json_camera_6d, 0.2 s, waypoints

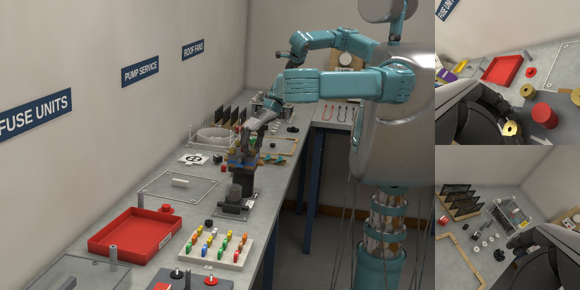R 300 -245 2118, -3 95 32, 1 -32 95, 96, tips 15 -12 123, 24 105 124, 6 106 125. L 110 18 1603, -4 94 33, 76 -19 62, 16, tips 15 -31 124, 24 -62 125, 6 -63 125. Base. Camera 699, 4 -95 -32
{"right": {"position": [0.300, -0.245, 2.118], "rotation": [-0.999, -0.036, -0.002, 0.010, -0.317, 0.948], "gripper": 0.096, "thumb": [0.015, -0.012, 0.123], "index": [0.024, 0.105, 0.124], "middle": [0.006, 0.106, 0.125]}, "left": {"position": [0.110, 0.018, 1.603], "rotation": [-0.647, -0.274, 0.711, 0.762, -0.187, 0.620], "gripper": 0.016, "thumb": [0.015, -0.031, 0.124], "index": [0.024, -0.062, 0.125], "middle": [0.006, -0.063, 0.125]}, "base": [0.000, 0.000, 0.000]}

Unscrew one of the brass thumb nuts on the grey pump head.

{"right": {"position": [0.300, -0.245, 2.118], "rotation": [-0.999, -0.036, -0.002, 0.010, -0.316, 0.949], "gripper": 0.096, "thumb": [0.015, -0.012, 0.123], "index": [0.024, 0.105, 0.124], "middle": [0.006, 0.106, 0.125]}, "left": {"position": [0.110, 0.017, 1.602], "rotation": [-0.897, -0.170, 0.408, 0.440, -0.271, 0.856], "gripper": 0.002, "thumb": [0.016, -0.037, 0.122], "index": [0.023, -0.059, 0.124], "middle": [0.006, -0.059, 0.123]}, "base": [0.000, 0.000, 0.000]}
